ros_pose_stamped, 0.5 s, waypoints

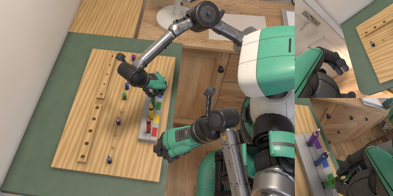R 486 -74 119, 1 0 -100, -77 -64 0, 9, tips 15 34 124, 23 58 126, 6 58 124, -10 42 56, -22 42 51. L 381 249 279, 0 -1 -100, -99 -15 1, 42, tips 15 -18 124, 23 -75 125, 6 -75 125, -10 -40 66, -21 -39 59. Base. Camera 387 698 1121, 9 -59 -80, -99 -15 0
right_pose: {position: {x: 0.4860, y: -0.0739, z: 0.1194}, orientation: {x: 0.904, y: -0.427, z: 0.004, w: 0.000}}
right_gripper: {position: 0.0087}
right_thumb: {thumb_x: 0.0150, thumb_y: 0.0344, thumb_z: 0.1238}
right_index: {index_x: 0.0235, index_y: 0.0582, index_z: 0.1256}
right_middle: {middle_x: 0.0060, middle_y: 0.0578, middle_z: 0.1244}
right_ring: {ring_x: -0.0103, ring_y: 0.0418, ring_z: 0.0561}
right_little: {little_x: -0.0218, little_y: 0.0417, little_z: 0.0511}
left_pose: {position: {x: 0.3809, y: 0.2489, z: 0.2792}, orientation: {x: 0.757, y: -0.653, z: 0.002, w: 0.005}}
left_gripper: {position: 0.0418}
left_thumb: {thumb_x: 0.0151, thumb_y: -0.0181, thumb_z: 0.1243}
left_index: {index_x: 0.0234, index_y: -0.0748, index_z: 0.1255}
left_middle: {middle_x: 0.0063, middle_y: -0.0750, middle_z: 0.1252}
left_ring: {ring_x: -0.0103, ring_y: -0.0402, ring_z: 0.0663}
left_little: {little_x: -0.0213, little_y: -0.0395, little_z: 0.0591}
base: {forward: 0.0000, left: 0.0000, turn_left: 0.000}

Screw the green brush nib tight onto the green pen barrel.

right_pose: {position: {x: 0.4843, y: -0.0761, z: 0.1194}, orientation: {x: 0.552, y: -0.834, z: -0.001, w: -0.004}}
right_gripper: {position: 0.0000}
right_thumb: {thumb_x: 0.0163, thumb_y: 0.0447, thumb_z: 0.1207}
right_index: {index_x: 0.0222, index_y: 0.0518, index_z: 0.1235}
right_middle: {middle_x: 0.0059, middle_y: 0.0539, middle_z: 0.1228}
right_ring: {ring_x: -0.0101, ring_y: 0.0417, ring_z: 0.0564}
right_little: {little_x: -0.0210, little_y: 0.0409, little_z: 0.0519}
left_pose: {position: {x: 0.3810, y: 0.2487, z: 0.2789}, orientation: {x: 0.757, y: -0.653, z: 0.002, w: 0.005}}
left_thumb: {thumb_x: 0.0152, thumb_y: -0.0173, thumb_z: 0.1239}
left_index: {index_x: 0.0234, index_y: -0.0749, index_z: 0.1254}
left_middle: {middle_x: 0.0062, middle_y: -0.0750, middle_z: 0.1251}
left_ring: {ring_x: -0.0103, ring_y: -0.0403, ring_z: 0.0664}
left_little: {little_x: -0.0210, little_y: -0.0395, little_z: 0.0591}
base: {forward: 0.0000, left: -0.0006, turn_left: 0.000}
